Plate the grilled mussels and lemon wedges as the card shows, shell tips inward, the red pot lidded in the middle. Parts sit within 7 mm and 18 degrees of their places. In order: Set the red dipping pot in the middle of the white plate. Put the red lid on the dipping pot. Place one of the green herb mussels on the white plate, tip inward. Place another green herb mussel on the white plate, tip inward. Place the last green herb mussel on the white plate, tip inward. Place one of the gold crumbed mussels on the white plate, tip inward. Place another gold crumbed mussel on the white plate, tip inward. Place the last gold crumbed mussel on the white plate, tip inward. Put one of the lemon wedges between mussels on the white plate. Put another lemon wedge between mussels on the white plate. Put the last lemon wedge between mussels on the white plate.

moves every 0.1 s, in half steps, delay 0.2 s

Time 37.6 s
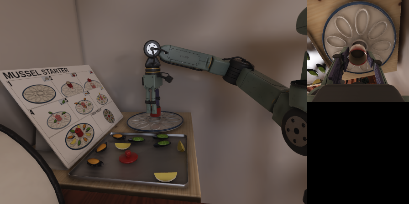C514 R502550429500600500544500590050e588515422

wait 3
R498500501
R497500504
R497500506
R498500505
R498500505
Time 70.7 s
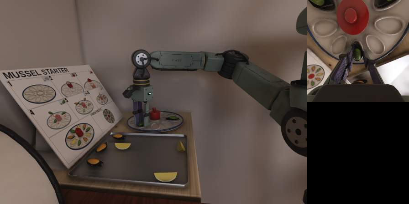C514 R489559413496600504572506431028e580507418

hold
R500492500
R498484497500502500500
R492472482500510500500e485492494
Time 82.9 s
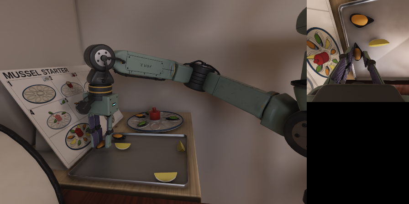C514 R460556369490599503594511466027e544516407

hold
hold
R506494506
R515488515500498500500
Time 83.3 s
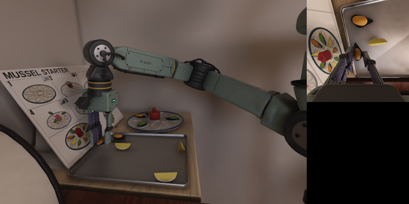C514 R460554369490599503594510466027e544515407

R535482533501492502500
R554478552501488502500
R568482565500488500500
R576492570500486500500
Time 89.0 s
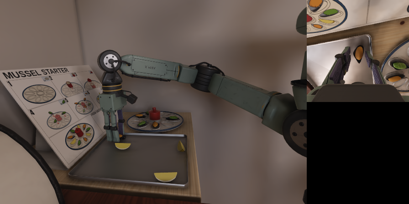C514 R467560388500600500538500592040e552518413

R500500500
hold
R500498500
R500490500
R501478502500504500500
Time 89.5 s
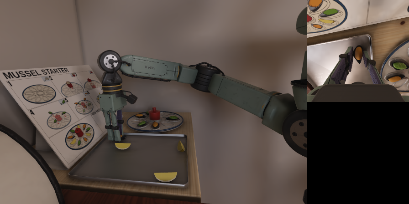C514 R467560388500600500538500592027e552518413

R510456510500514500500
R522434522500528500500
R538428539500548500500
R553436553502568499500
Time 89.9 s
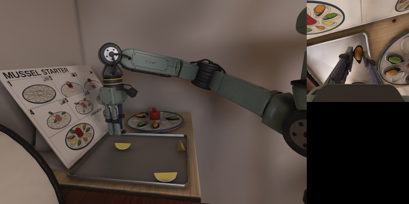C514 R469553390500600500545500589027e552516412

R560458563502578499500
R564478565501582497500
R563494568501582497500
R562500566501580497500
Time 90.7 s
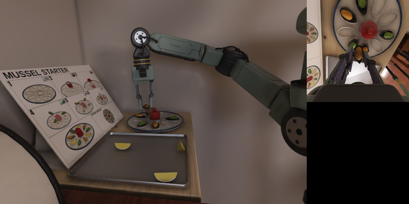C514 R495541416503600499600497496027e578505417

R564500565499582498500e552514510
R559502561499578498500e546516509
R555502557499572498500e541510504
R545504548499560498500
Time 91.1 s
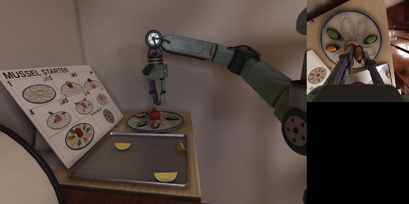C514 R508541430503600497579496439027e591504418

R534518536499544498500
R523530524501528497500
R511540512502514499500
R505542504
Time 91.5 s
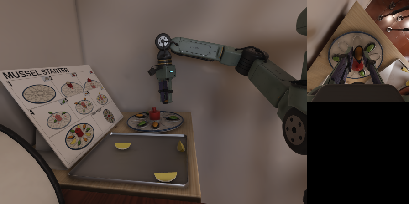C514 R518543439503600495548494413027e599506418

R500534500
R499524498500500500500
R500514500
R501506502
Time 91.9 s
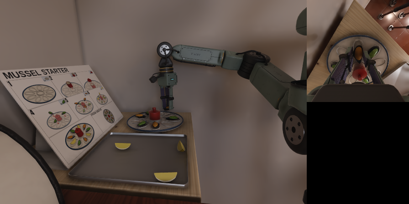C514 R518551440503600495545495411027e602509420

R500502500
hold
hold
hold
R500512500500490500500
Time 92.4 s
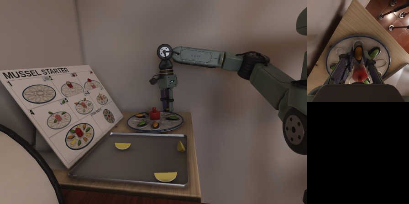C514 R518553440503600495544495411027e602510420

R503524501498482501500
R503528501498486501500
R500522500
R500514500
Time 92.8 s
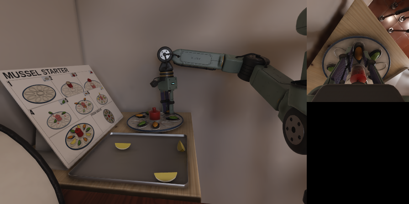C514 R519556440503600495551494414027e603512420

R500506500500500500511
R500502500
hold
hold
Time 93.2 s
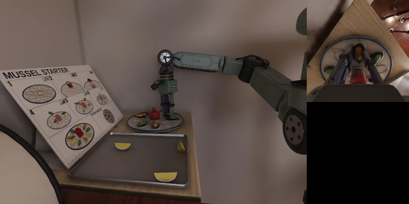C514 R519559440503600495552494415029e603514421

R500498500
R501492502
R500480500
R501456497
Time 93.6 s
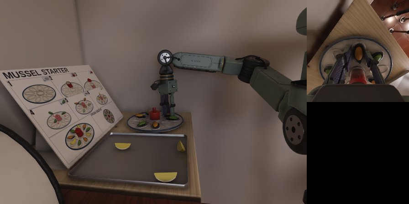C514 R519559440503600495552494415039e603514421

R499434489502502499526
R498430464502506499500
R499440436500510500500e505472488
R500460406501516502500e511490496
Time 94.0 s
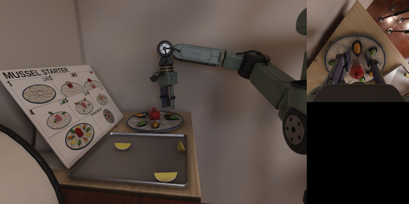C514 R519548438503600496551495414040e602509420

R501480387501518502500e512496498
R502494380502520499500e506498499
R501500378502520499500e497498499
R498504377500520500500e488498500
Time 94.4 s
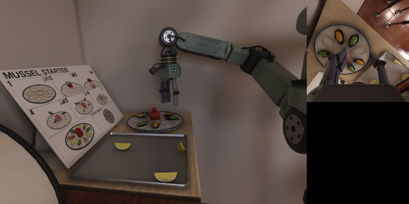C514 R519540417501600497541497409065e604505418

R499508375500520500500e480498502
R500522376500520500500e471504505
R500536381501520502500e467498502
R499546391500518500500e457508506
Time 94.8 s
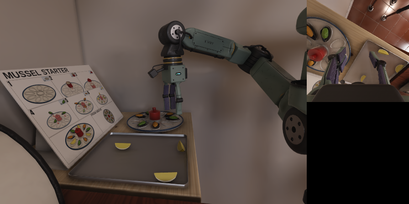C514 R519541391501600499527499404065e602504417

R500544410498514501500e454518507
R500538434498510501500e463512504
R499526457498508501500
R498514476
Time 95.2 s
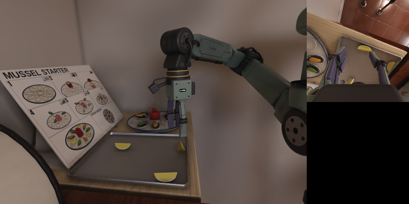C514 R519551369500600500515500401065e593506418

R500506491
hold
R500502500500500500500
hold
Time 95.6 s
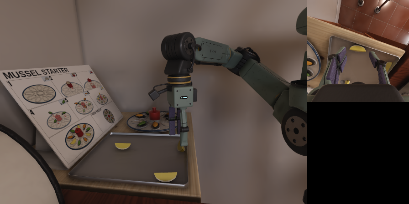C514 R518553364500600500512500401065e590505418

R500500500
hold
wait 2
R498510501
R498520501
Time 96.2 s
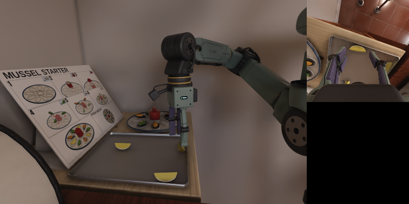C514 R518553364500600500512500401065e590505418

R500524500
R500520500
R500512500
R500506500500500500486
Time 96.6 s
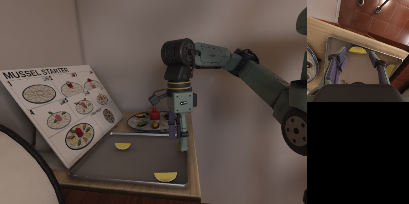C514 R518557364500600500512500401065e589507419

hold
hold
hold
R500498500
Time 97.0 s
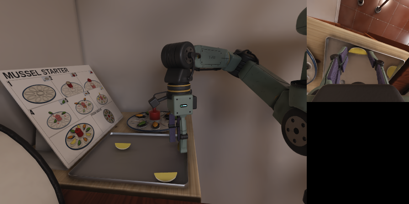C514 R518559364500600500512500401054e589507419

R500492500
R499482503500498500500
R499466514500494500500
R497454531500488500500
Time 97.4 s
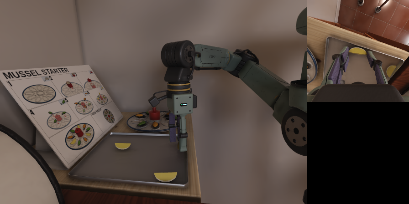C514 R518557364500600500512500401051e589507419

R494460558500476500500
R490472585500464500500
R489486600500458500500e526526510
R490496604502458499500e530512504
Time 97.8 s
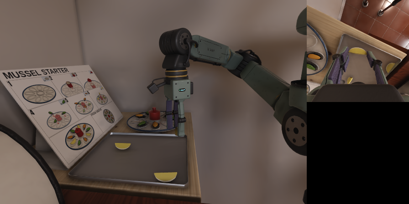C514 R517550371500600500522500402051e592508419

R490502604502458499500e528502501
R488504605500458500500e522500499
R491508594503462501500e513510502
R492512580503466501500e510506501
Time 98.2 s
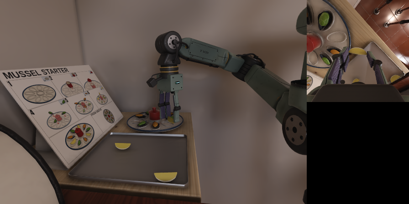C514 R515548397500600499555499417051e598512421

R493514557503476501500e511490496
R495514537503484501500e507490496
R497508520
R499504510500498500500
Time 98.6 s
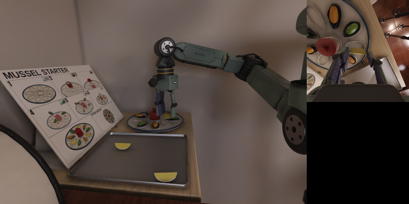C514 R514550412500600499572499431051e600512421

hold
hold
hold
R499512498
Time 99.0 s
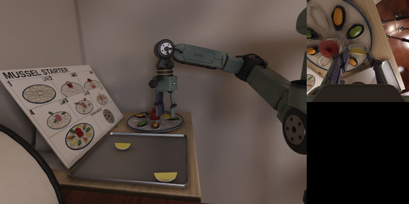C514 R513551414500600499573499432051e600512421

R499524498501498502500
R499528498
R502524499500500500500
R502514499
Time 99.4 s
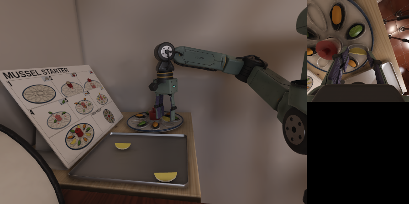C514 R513555414500600500574500433051e601514421

R500506500500500500509
hold
hold
R500500500
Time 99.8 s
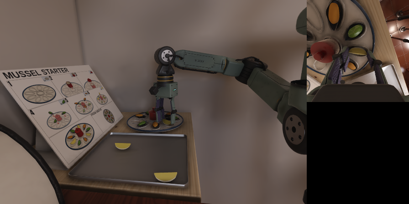C514 R513557414500600500574500433052e601515422

hold
R500494500
R499486498
R498474485500498500500
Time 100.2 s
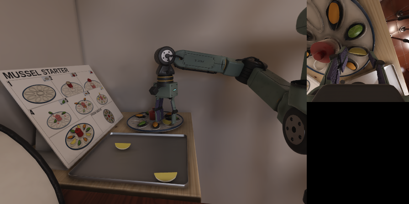C514 R513557414500600500574500433060e601515422

R498470467500494500504
R493476435500486500500
R489486407500480500500
R488494392500478500500
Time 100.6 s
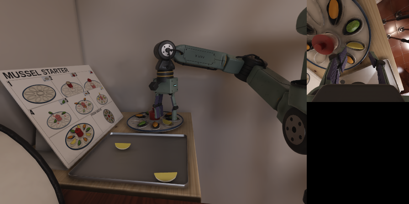C514 R513552408500600500576500435064e600513421

R488498385500478500500
R490500384499478498500
R490500384499476498500
R487502383498476501500
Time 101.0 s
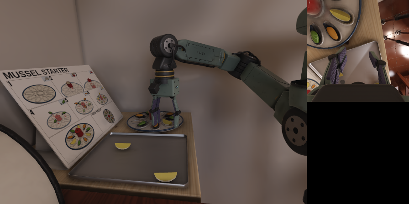C514 R510551384500600501586501449064e592509420

R487502383498478501500
R489500387497478499500
R489500387497476499500e408502476
R490504400500480500500e408512476
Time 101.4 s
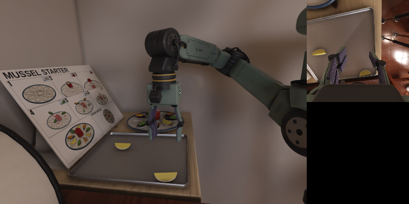C514 R508551359500600501594500465064e578505417

R490510416500484500500e425504473
R494512439498488501500e452496476
R495512459498492501500
R498508480498496501500
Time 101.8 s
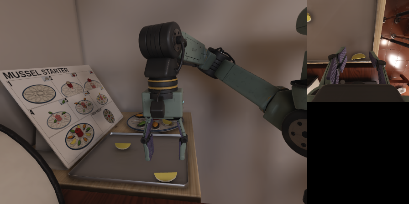C514 R505552338500600501598500479064e559505411

R500504491
hold
hold
hold
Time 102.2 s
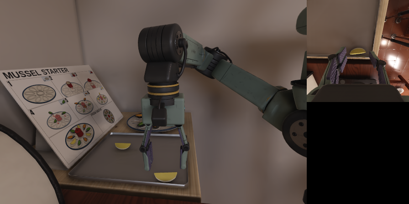C514 R505554334500600500598500481064e555504408

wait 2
R499510503
R499520503499500498500
R498522501
R498518501
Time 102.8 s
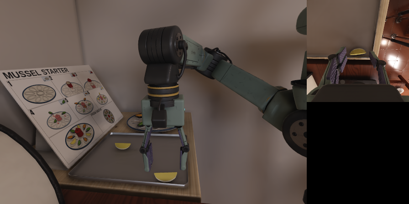C514 R505555334500600500598500481064e555505409

R500512500
R500506500500500500487
hold
hold
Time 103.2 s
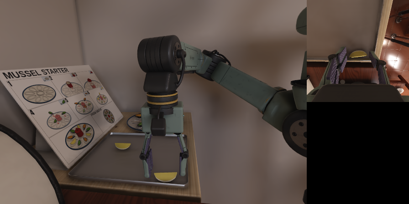C514 R505558334500600500598500481064e554507409

hold
R500498500
R500492500
R501482502
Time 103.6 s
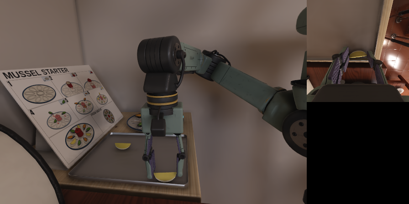C514 R505559334500600500598499481051e554507409

R497466515
R492454534500498500500
R484460566500496500500
R477472593500494500500
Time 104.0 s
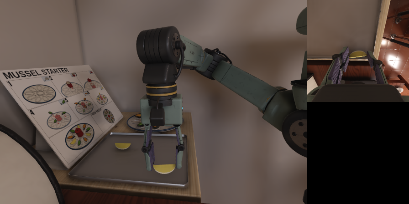C514 R504553337500600500598500482051e555505409

R470486611500494500500
R469496616502494499500
R471502617502492499500
R471502617501492502500e544496512
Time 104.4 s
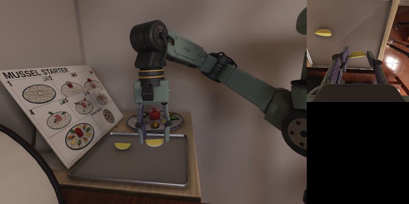C514 R499548358500600499599499486051e564509415

R471500620501494502500e541486507
R470498618503494501500e522502506
R469502616503492501500e506514506
R469502621503492501500e500512504
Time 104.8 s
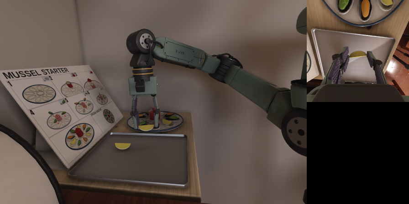C514 R493547384500600499600499491051e572511418

R469502616503494501500e500490496
R470502611503494501500e493482492
R474506601503494501500e485496494
R476512589503494501500e480508497
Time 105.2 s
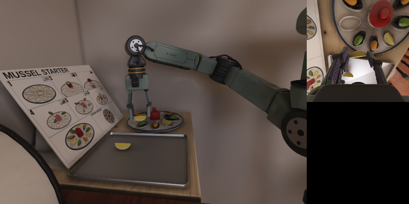C514 R487548409501600499600499496051e573512419

R482516563e481510499
R486514540501498502500e488506500
R491508521501498502500e497504499
R496504509
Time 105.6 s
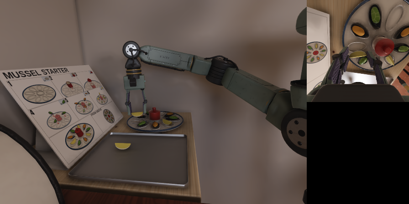C514 R483550426501600499600499500051e569513418

hold
hold
hold
hold
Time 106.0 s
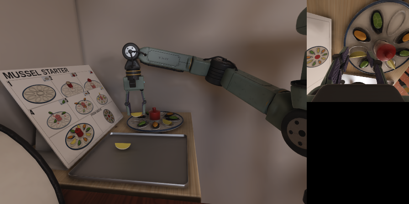C514 R482551428500600499600500501051e568514418

R502512499
R501524497
R502528499
R500524500
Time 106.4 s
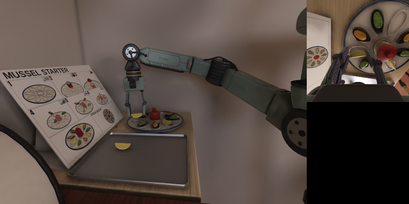C514 R482553428500600500600500501051e568514418

R500514500
R500506500501500502509
hold
hold
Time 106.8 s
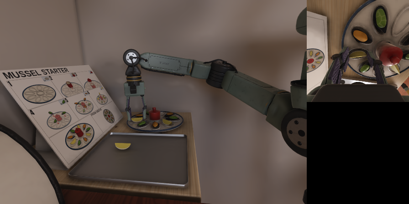C514 R482557428500600500600500501051e569517419

hold
hold
R500494500
R499486498
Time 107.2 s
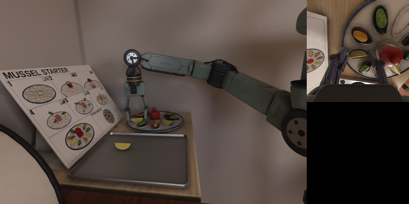C514 R482557428500600500600500501060e570517419

R497476483
R496470463500500500504
R491474431499502498500
R488486401
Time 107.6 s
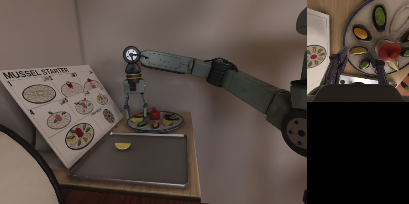C514 R482553425499600500600501501060e569515419

R485494383502502499500
R485500378
R484500376498502501500
R486502380
